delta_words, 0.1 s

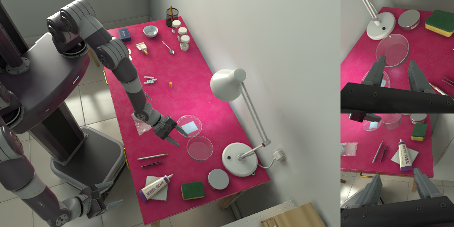R -183 949 224, 63 65 43, 56 1 -83, 70. L 78 996 480, 73 63 -25, -63 48 -61, 50. Camera 1113, 3 85 52, 100 -3 0

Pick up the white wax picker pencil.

R up 1 tipaway 0 L left 20 down 5 near 33 tipnear 12 ccw 16 tipright 1
